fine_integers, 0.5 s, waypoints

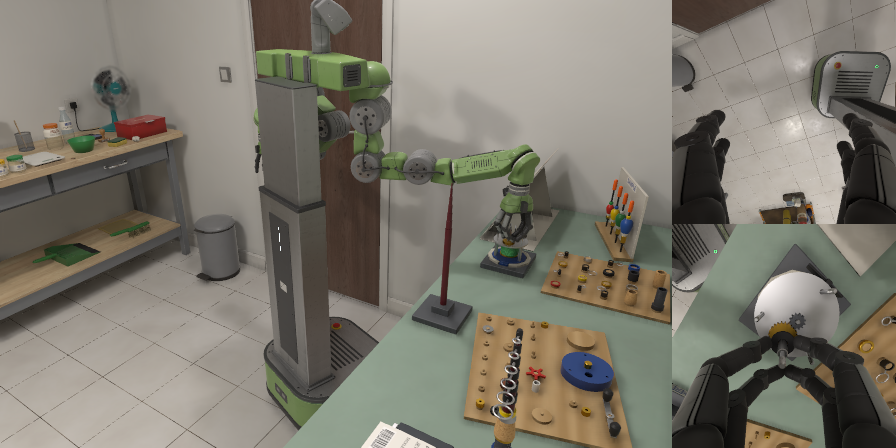R 349 -583 119, 0 0 -100, 89 -45 0, 21, tips 18 -20 146, 18 18 146, -18 7 143, -18 -7 143. L 37 471 124, 0 0 -100, 0 -100 0, 126, tips 18 74 147, 18 -74 147, -18 -74 147, -18 74 147. Base. Camera -914 -1430 820, 52 75 -41, 82 -58 -3
34921,-58316,11895,-26700,-16514,-66,2130,1822,-1954,14641,1842,1776,14621,-1842,722,14335,-1842,-694,14328,3670,47145,12399,31413,1,-26,12610,1843,7400,14658,1842,-7407,14654,-1842,-7407,14654,-1842,7407,14654,0,0,0

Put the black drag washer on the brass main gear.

34912,-58345,11105,-26715,-16519,-63,2351,1823,-2070,14652,1842,1877,14623,-1842,926,14343,-1842,-801,14336,3670,47159,12393,31406,1,-14,12610,1843,7402,14657,1842,-7410,14653,-1842,-7410,14653,-1842,7410,14652,0,2,1
